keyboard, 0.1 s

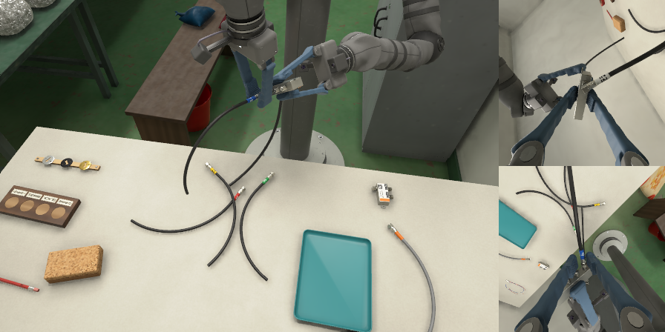R 2 489 573, 10 99 8, -65 0 76, 18. L 50 476 581, -76 -13 -64, 34 76 -55, 16. Camera 753, -3 78 62, 100 4 0

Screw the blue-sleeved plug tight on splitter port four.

R> x1 L> x16
